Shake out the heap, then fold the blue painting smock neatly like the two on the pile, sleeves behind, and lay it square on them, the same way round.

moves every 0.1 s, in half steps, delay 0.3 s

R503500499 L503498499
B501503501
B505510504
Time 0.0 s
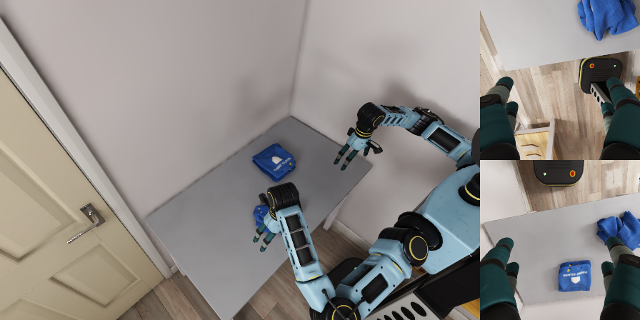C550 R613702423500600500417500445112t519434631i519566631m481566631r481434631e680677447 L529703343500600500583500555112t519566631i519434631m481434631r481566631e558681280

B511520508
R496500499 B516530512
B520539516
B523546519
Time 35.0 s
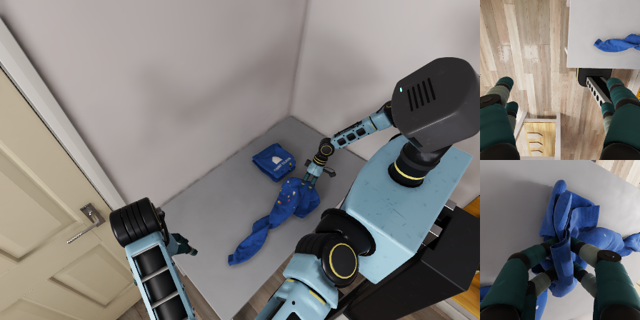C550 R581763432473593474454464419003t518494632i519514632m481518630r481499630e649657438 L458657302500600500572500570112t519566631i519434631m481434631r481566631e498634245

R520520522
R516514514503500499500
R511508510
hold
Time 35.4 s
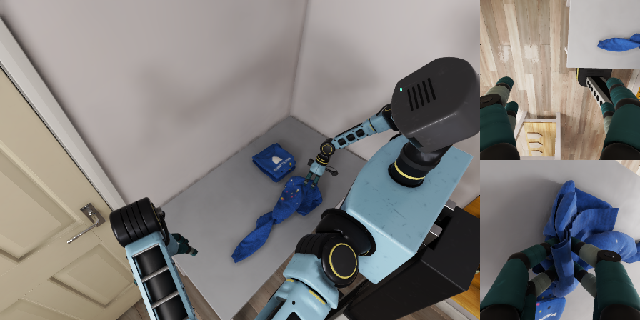C550 R587769439475593475453466419003t518494632i519514632m481518630r481499630e648660436 L458657302500600500572500570112t519566631i519434631m481434631r481566631e498634245

hold
hold
hold
hold
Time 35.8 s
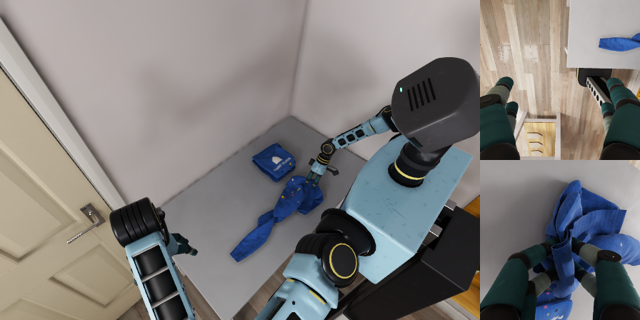C550 R589771441475594476453467419003t518494632i519514632m481518630r481499630e648661436 L458657302500600500572500570112t519566631i519434631m481434631r481566631e498634245

hold
R499500497
hold
hold
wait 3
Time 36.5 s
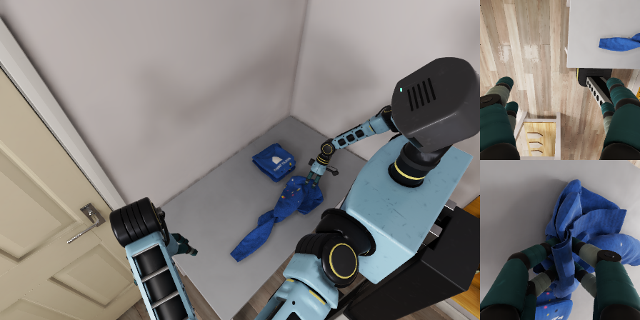C550 R588771441475594476452467419003t518494632i519514632m481518630r481499630e648661436 L458657302500600500572500570112t519566631i519434631m481434631r481566631e498634245

L503500499500498500500
L501506498500494500500
L499516497501488498500
L496528499501480496500e502514501
L494538500501472496500e502520501
L491550501504464495500e501522503
L492562504505458493500e504528501
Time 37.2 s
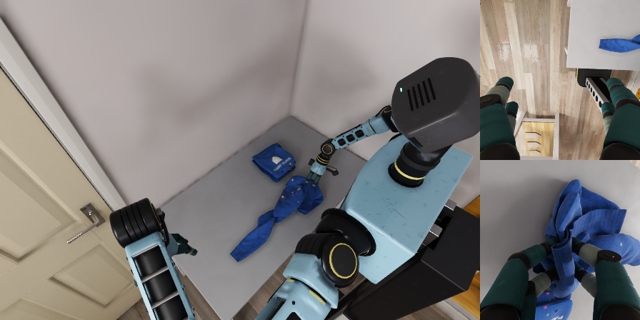C550 R588771441475594476452467419003t518494632i519514632m481518630r481499630e648661436 L457658302501600500570500572112t519566631i519434631m481434631r481566631e498634244

L494574506503452492500e503532503
L496584511503446491500e506538502
L500594517501442490500e504542506
L506606525502440488500e503546510
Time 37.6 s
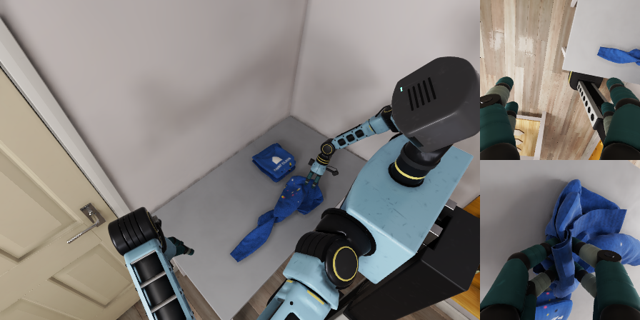C550 R588771441475594476452467419003t518494632i519514632m481518630r481499630e648661436 L456666302504600502555497584112t519566631i519434631m481434631r481566631e498637244

L512614536500440487500e501552515
L521620548500440487500e498558523
L529624561498440487500e496560528
L539626574498442487500e493560536
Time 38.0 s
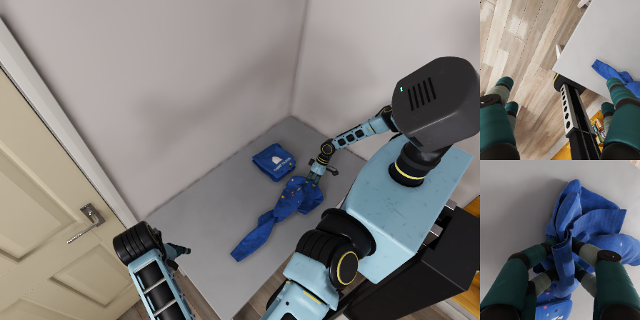C550 R588771441475594476452467419003t518494632i519514632m481518630r481499630e648661436 L455682305510599504524493597112t519566631i519434631m481434631r481566631e499644245

L549624583496444488500e491560542
L559620591495448490500e489558547
L567614598494452492500e485552554
L574606603494456494500e483544558
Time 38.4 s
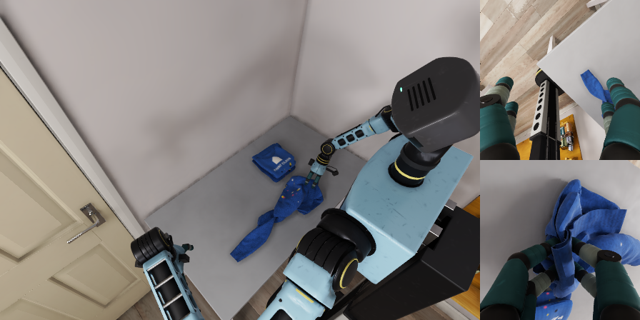C550 R588771441475594476452467419003t518494632i519514632m481518630r481499630e648661436 L459703314516598507489495599112t519566631i519434631m481434631r481566631e498653250

L578598602493460495500e480536563
L582588597492464499500e477528564
L581580589493468502500e476520566
L576572578494472506500e475512563
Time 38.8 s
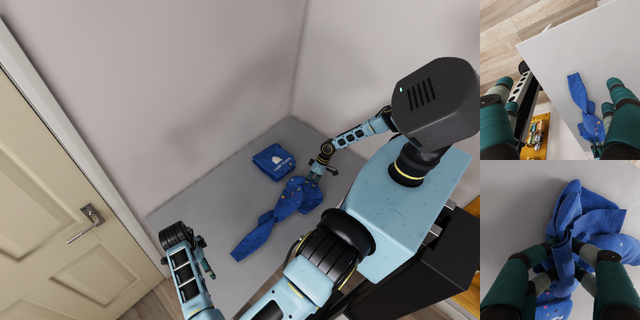C550 R588771441475594476452467419003t518494632i519514632m481518630r481499630e648661436 L469723330520598507461501592112t519566631i519434631m481434631r481566631e495662259

L572564566493476508500e475506563
L563558555494480511500e476502561
L553550542493482513500e477496558
L544544531495484513500e479492554
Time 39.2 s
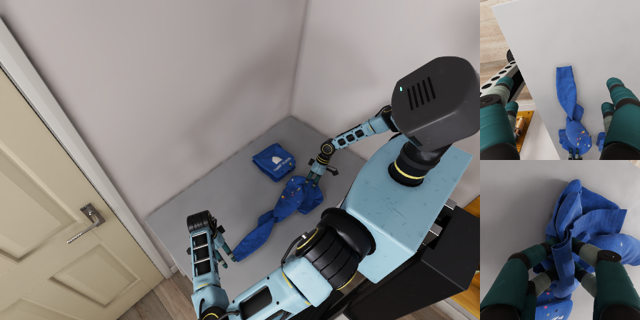C550 R588771441475594476452467419003t518494632i519514632m481518630r481499630e648661436 L482737346518598505444506582112t519566631i519434631m481434631r481566631e491666270

L533538520495486513500e480488550
L523534513495490513500e482486545
L517528506495492513500e484486539
L510522501498494512500e487488531
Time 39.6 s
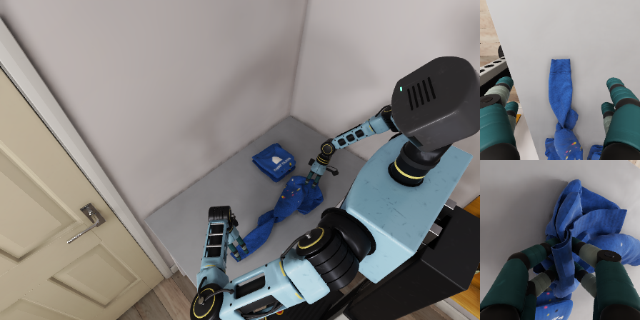C550 R588771441475594476452467419003t518494632i519514632m481518630r481499630e648661436 L492747354511599503434505575112t519566631i519434631m481434631r481566631e488666280

L506516500499494510500e489488524
L503512499e493492519
L503508499499498504500e495494513
L501504496499498502500
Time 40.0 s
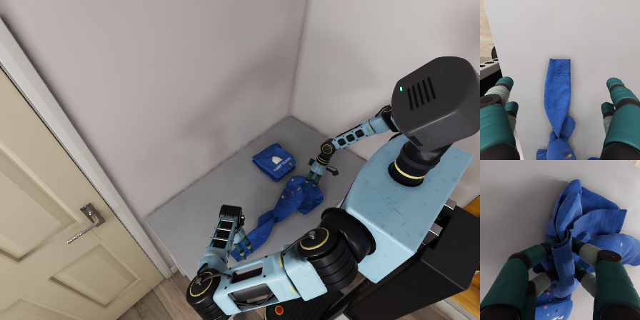C550 R588772441475594476452467419003t518494632i519514632m481518630r481499630e648661436 L495752356503600500430502571112t519566631i519434631m481434631r481566631e485664287

hold
hold
hold
hold
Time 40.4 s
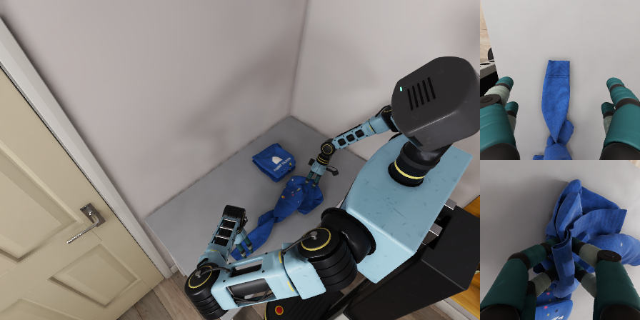C550 R588772441475594476452467419003t518494632i519514632m481518630r481499630e648661436 L495754356500600500428500570112t519566631i519434631m481434631r481566631e484663289

hold
hold
L501498496
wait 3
Rt501523486i500464478m500470484r500526481 L501500498t500494500i500506500m500506500r500494500
Rt501511493i500477487m500481491r500513491 L501502498t500488500i500512500m500512500r500488500
Rt501486500i500504498m500504500r500485501 L503504499t500488500i500512500m500512500r500488500
Rt501471500i500524499m500521501r500468502 L503506499t500489500i500511500m500511500r500489500
Rt501472500i500530499m500525501r500463501 L503510499t500489500i500511500m500511500r500489500
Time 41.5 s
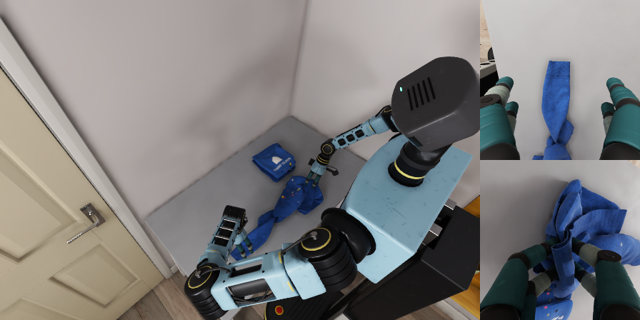C550 R588771441475594476452467419003t518494632i519513632m481518630r481499630e648661436 L495754356500600500428500569112t519565631i519435631m481435631r481565631e484663289

Rt500475499r500469500 L502514501t500489500i500511500m500511500r500489500
Rt500488499i500512499m500510499r500485499 L502516501t500489500i500511500m500511500r500489500
Rt500495500m500503500 L504518501t500489500i500511500m500511500r500489500
L504522499t500489500i500511500m500511500r500489500
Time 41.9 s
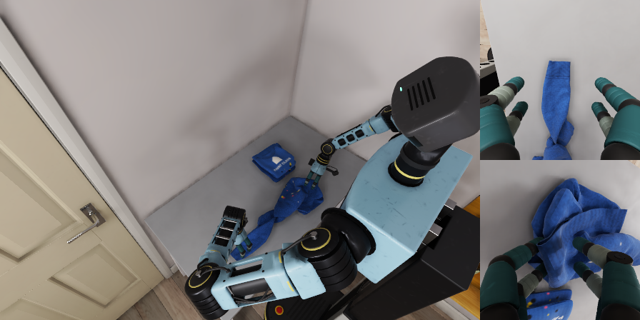C550 R588771441475594476452467419043t519470632i519529632m481531631r481474632e648661436 L495755356500600500428500569084t519549631i519449631m481449631r481551631e484663289

R501498498 L504524499500502500500t500495500i500510500m500510500r500490500
R503494499 L504524499t500495500i500505500m500505500r500495500
R504486501 L504524501t500499500i500501500m500501500r500499500
R506474502 L504524501t500494499i500507499m500507499r500493499
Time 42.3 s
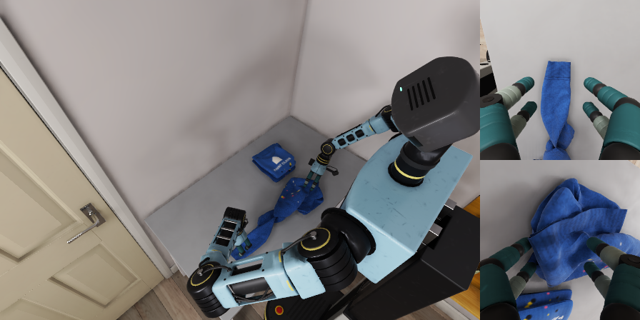C550 R588771441475594476452467419066t519459631i519541631m481541631r481459631e648661436 L496758356500600500428500569058t519536631i519462631m481462631r481538631e485665291

R507460505 L504524501t500499500i500501500m500501500r500499500
R510448508 L504524499t500496499i500507499m500507499r500493499
R512440508 L504524499t500502500i500499500m500499500r500501500
R514438509 L504524499
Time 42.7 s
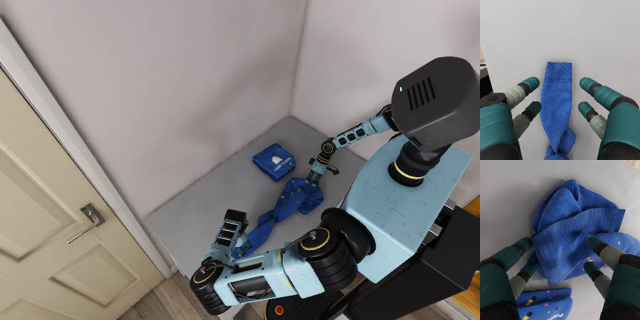C550 R589770441475594476452467419066t519459631i519541631m481541631r481459631e649659436 L496763356500600499429501570048t519531631i519467631m481467631r481533631e486667292

R513438511500498500500e526460503 L504524501
R513442511503492497500 L504524501
R511444510508482494500 L502524501502502501500
R509446510513474492500 L504526499
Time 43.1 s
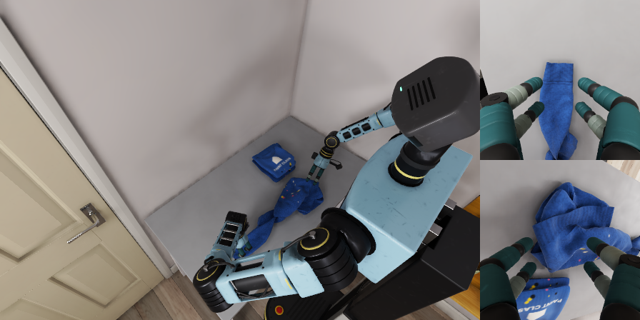C550 R591760443475594477452467419066t519459631i519541631m481541631r481459631e654653437 L497767357500600499429501570044t519530631i519470631m481470631r481530631e487669294

R509448510516468491500 L504526499
R509450512519464490500 L503524499
R506452513519464490500 L504524501
R503454514519462490500 L502522501
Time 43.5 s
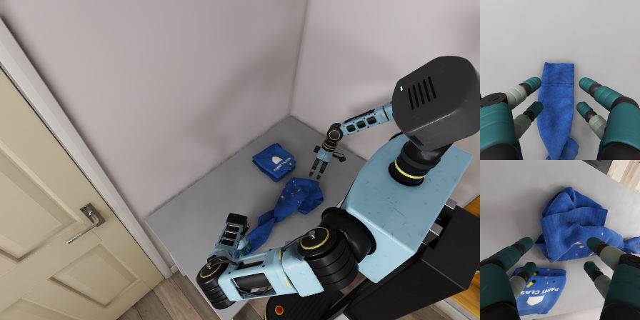C550 R593751445479595479458472414066t519459631i519541631m481541631r481459631e658647437 L497771357500600500429500571046t519531631i519469631m481469631r481531631e489671296

R503458514519464490500 L502522501
R503460516519464488500 L504520501
R503462516519464488500 L503518499
R502466513517466489500 L503514499
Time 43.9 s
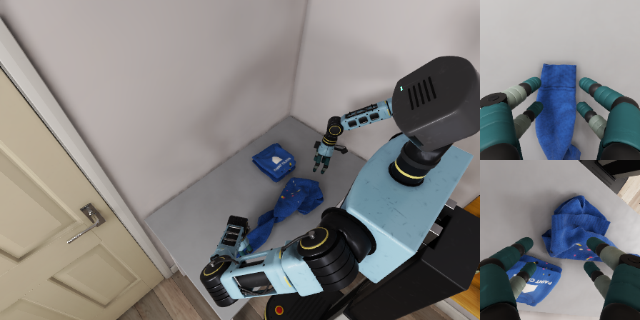C550 R594743448488598486476483404066t519459631i519541631m481541631r481459631e660644437 L498776358500600500429500571046t519531631i519469631m481469631r481531631e491673298

R500472511513472492500 L503510499
R500480506511480493500
R501488504508486496500 L501504498
hold
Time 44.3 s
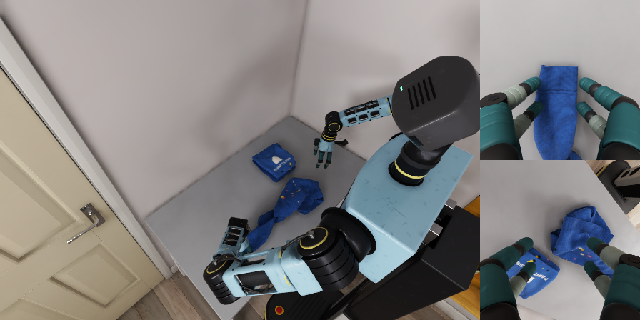C550 R595736451497600495496495400066t519459631i519541631m481541631r481459631e660642437 L498779358500600500429500571046t519531631i519469631m481469631r481531631e492675299

hold
hold
hold
hold
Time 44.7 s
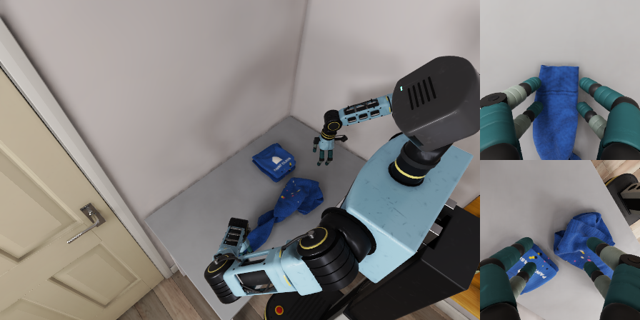C550 R595734452500600500506500400066t519459631i519541631m481541631r481459631e660641438 L498780358500600500429500571046t519531631i519469631m481469631r481531631e493675300

R499498496
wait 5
L499500497
L499502497
hold
hold
hold
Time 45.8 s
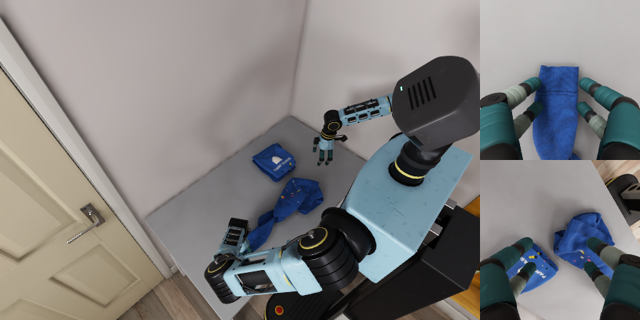C550 R595734452500600500506500400066t519459631i519541631m481541631r481459631e660641438 L498780358500600500429500571046t519531631i519469631m481469631r481531631e493675300

L501500498
L501502498
hold
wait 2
L501500498
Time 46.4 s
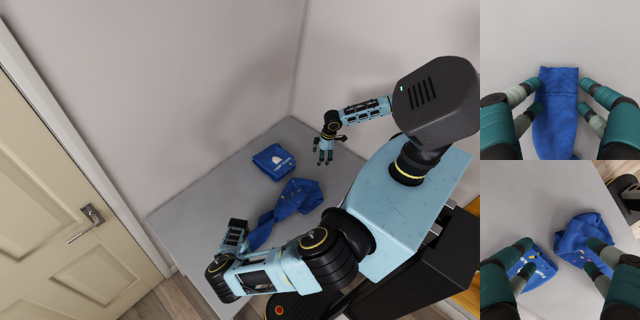C550 R595734452500600500506500400066t519459631i519541631m481541631r481459631e660641438 L498781358500600500429500571046t519531631i519469631m481469631r481531631e493676300

L501502498
hold
hold
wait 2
L501500496
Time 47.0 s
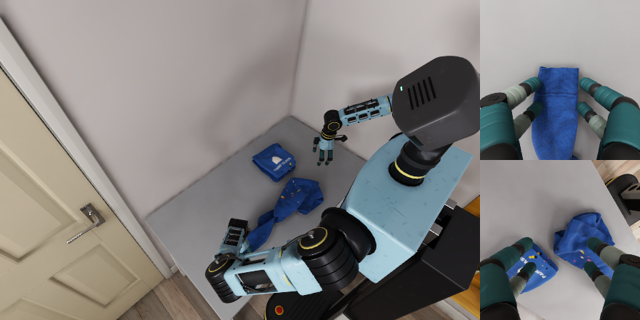C550 R595734452500600500506500400066t519459631i519541631m481541631r481459631e660641438 L498781358500600500429500571046t519531631i519469631m481469631r481531631e493676300

L501502496
L501504496
hold
L503504499500502500500
L503504499
L503504499
L501504496
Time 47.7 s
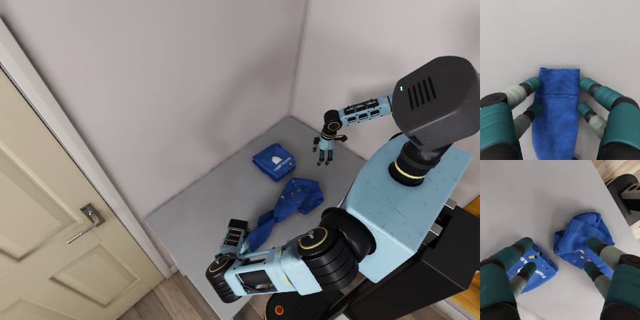C550 R595734452500600500506500400066t519459631i519541631m481541631r481459631e660641438 L498782358500600500429500571046t519531631i519469631m481469631r481531631e493676300

L501504496
L499504496
L501504498
L501506498
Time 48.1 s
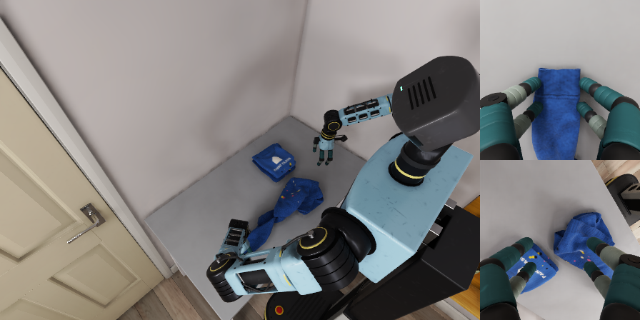C550 R595734452500600500506500400066t519459631i519541631m481541631r481459631e660641438 L498783358500600500430500571046t519531631i519469631m481469631r481531631e494677301

hold
L501500498
hold
hold
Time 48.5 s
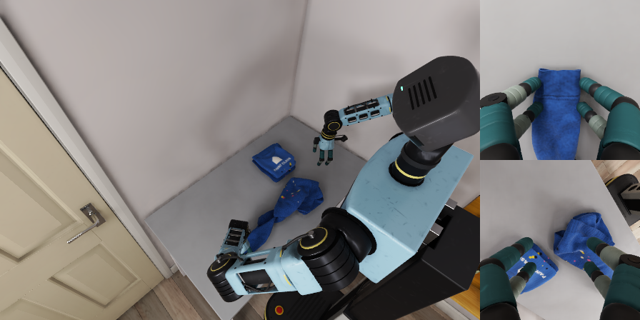C550 R595734452500600500506500400066t519459631i519541631m481541631r481459631e660641438 L498783358500600500430500571046t519531631i519469631m481469631r481531631e494677301

hold
hold
Lm500499501
L499500497t500499500i500502500m500501500r500498500
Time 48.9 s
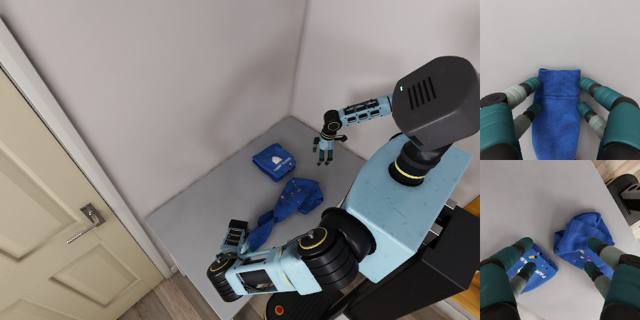C550 R595734452500600500506500400066t519459631i519541631m481541631r481459631e660641438 L498783358500600500430500571046t519531631i519469631m481469631r481531631e494677301

Lt500494499i500509498m500508499r500491498
L499502497t500490498i500516497m500515497r500484497
Lt500488498i500518496m500518496r500482496
L501502498t500492499i500511498m500512498r500489498
L501502498i500504500m500505500r500496500
L501502498t500498501m500500501
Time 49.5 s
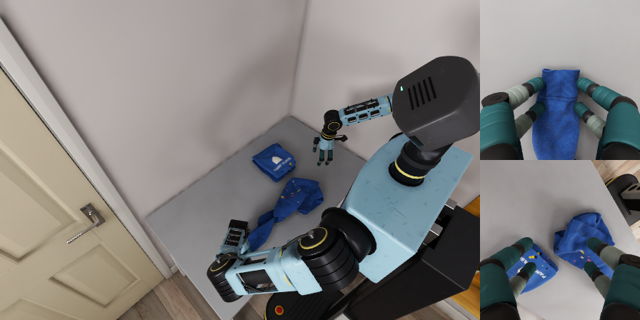C550 R595734452500600500506500400066t519459631i519541631m481541631r481459631e660641438 L498783358500600500430500571034t519526630i519476630m481475630r481524630e494677301

L501502498i500498502m500498502r500502502
L501504498t500500501i500498502r500502502
Lm500497502
L501502498i500498501r500501501
Lt500503501i500496501m500494502r500504501
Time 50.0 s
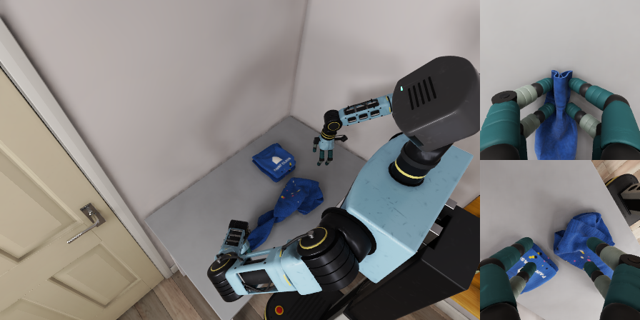C550 R595734452500600500506500400066t519459631i519541631m481541631r481459631e660641438 L498783358500600500430500571017t519518630i519485629m481486629r481515629e494677301

Lt500507501i500491501m500490502r500508501
Lt500509501i500489501m500488502r500511501
Lt500508501i500490501m500488502r500510501
Lt500506500i500492500m500488501r500508500
Lt500505500i500494500m500489501r500506500
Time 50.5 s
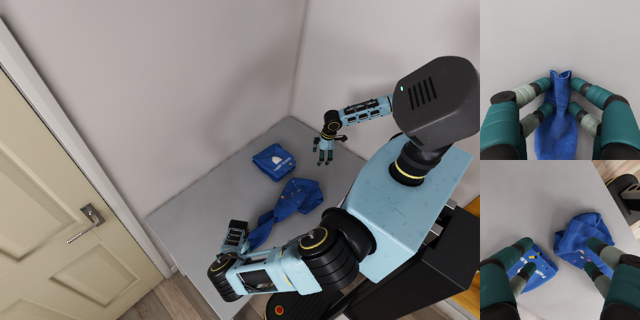C550 R595734452500600500506500400066t519459631i519541631m481541631r481459631e660641438 L498783358500600500430500571025t519521631i519480631m481483630r481520631e494677301

L501502496i500495500m500490501r500505500
L501502496t500501500i500499500m500497501r500500499
Lt500492499i500512498m500510499r500488498
L501504496499500502500t500484496i500524493m500523494r500475493
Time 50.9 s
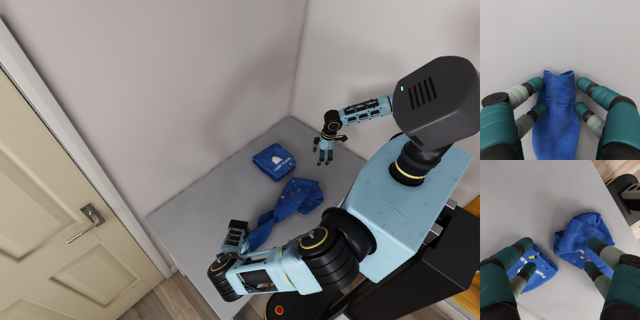C550 R595734452500600500506500400066t519459631i519541631m481541631r481459631e660641438 L498783358500600500430500571041t519529631i519472631m481474630r481528631e494677301

Lt500477492i500533487m500533487r500467487
L499502497t500484495i500523491m500524491r500477491
Lt500495500i500506499m500506499r500494499
L501500498t500501503i500497504m500501502r500499502
